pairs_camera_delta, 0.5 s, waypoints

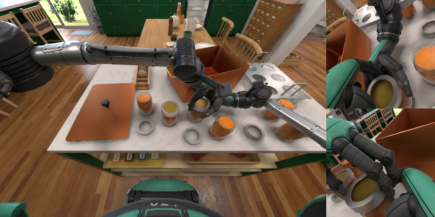R 144 6 455, -78 62 7, -50 -68 53, 56, tips 15 12 125, 24 81 125, 6 84 125, -10 42 56, -22 42 51. L 140 -22 415, 0 62 78, -82 44 -35, 79, tips 15 0 124, 24 -94 125, 6 -94 125, -10 -40 66, -22 -40 58. Base. Head 0 43. Camera 416, 0 -61 -79

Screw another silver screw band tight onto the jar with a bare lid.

R: position x=+0 y=+0 z=+0 grip=-15 thumb thumb_x=+1 thumb_y=+37 thumb_z=-9 index index_x=-1 index_y=-18 index_z=-3 middle middle_x=+0 middle_y=-19 middle_z=-4 ring ring_x=+0 ring_y=+0 ring_z=+0 little little_x=+0 little_y=+0 little_z=+0 | L: position x=+0 y=-1 z=+0 rotation rx=-0.2 ry=-34.8 rz=-44.0 grip=+1 thumb thumb_x=+0 thumb_y=+0 thumb_z=+0 index index_x=+0 index_y=-1 index_z=+0 middle middle_x=+0 middle_y=+0 middle_z=+0 ring ring_x=+0 ring_y=+0 ring_z=-1 little little_x=+1 little_y=+0 little_z=+1 | base forward=+0 left=+0 turn_left=+0.0
